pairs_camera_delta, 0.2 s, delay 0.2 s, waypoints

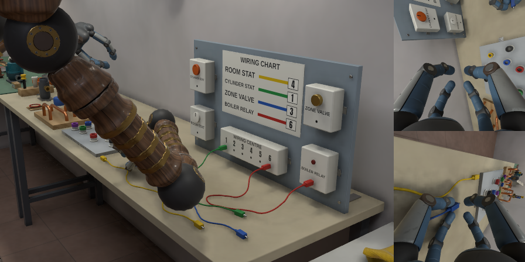R -230 95 1681, -43 44 79, 32 -75 59, 37, tips 0 -28 179, 28 0 179, 0 28 178, -28 0 178. L -335 -270 1781, 73 55 41, -23 76 -61, 38, tips 0 29 179, 29 0 179, 0 -28 179, -29 0 179. Base. Camera 632, -1 -95 -30

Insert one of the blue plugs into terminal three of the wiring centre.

R: position x=+0 y=+4 z=+0 rotation rx=+0.1 ry=+0.1 rz=+0.0 grip=-16 thumb thumb_x=+0 thumb_y=+9 thumb_z=+0 index index_x=-8 index_y=+0 index_z=+0 middle middle_x=+0 middle_y=-9 middle_z=+0 ring ring_x=+9 ring_y=+0 ring_z=+0 | L: position x=+0 y=+1 z=+1 grip=+1 thumb thumb_x=+0 thumb_y=+0 thumb_z=-1 index index_x=-1 index_y=+1 index_z=+0 middle middle_x=+0 middle_y=+0 middle_z=+0 ring ring_x=+0 ring_y=+0 ring_z=+0 | base forward=+0 left=+0 turn_left=+0.0
